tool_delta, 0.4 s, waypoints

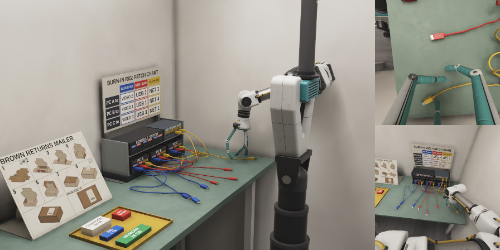R 246 745 2272, -11 99 -5, -49 0 87, 85, tips 0 21 186, 25 14 200, -84 48 200. Base. Camera 781, 0 25 97, 100 0 0

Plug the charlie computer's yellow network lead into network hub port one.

R471514457500500500500t500500500i500500500m501500500 B500500500
